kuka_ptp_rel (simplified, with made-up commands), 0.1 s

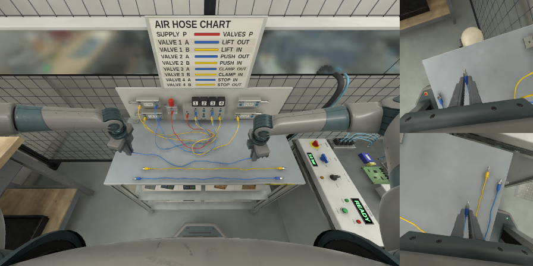R joints 79 45 -114 116 65 -74 161, 489 -274 53, 2 -15 -99, -99 -11 0, 11. L joints 84 55 -117 112 67 -68 145, 517 362 65, 4 13 -99, 99 -16 2, 11. Torso joints 869. Base. Head 0 53. Camera 129 1 736, 60 0 -80, 0 -100 0

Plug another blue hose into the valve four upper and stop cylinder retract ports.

R: PTP_REL {A1 1.31, A2 -0.37, A3 -0.72, A4 -0.60, A5 0.89, A6 0.63, A7 -3.80}
R: GRIP(0.4)
L: PTP_REL {A1 1.00, A2 -1.93, A3 0.18, A4 0.48, A5 0.58, A6 -0.27, A7 -1.14}
L: GRIP(0.2)
SET_torso({t1 0.8})
